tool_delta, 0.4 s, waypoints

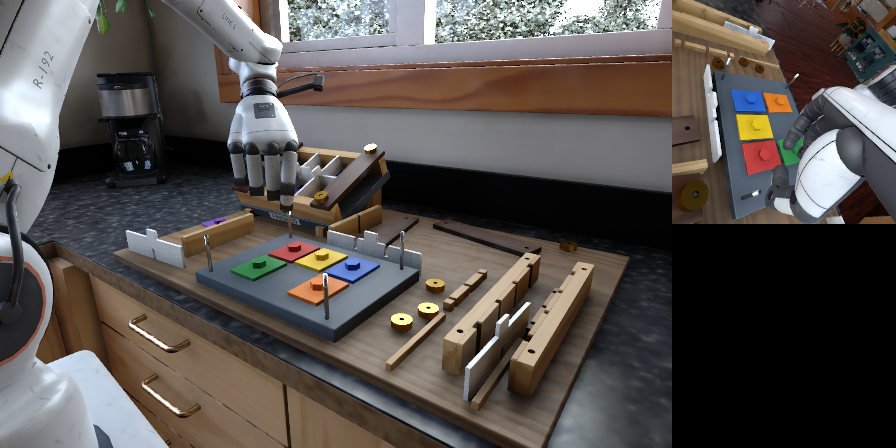R -97 226 739, 1 100 -2, 19 -2 -98, 14, tips 24 42 155, 25 91 157, 8 62 106, -14 57 94, -30 55 84. Base. Camera 334, -1 33 94, 100 3 0

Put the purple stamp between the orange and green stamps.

R442406514501501448499t500500500i500500500m500500500r500500500l501500500 B501501500
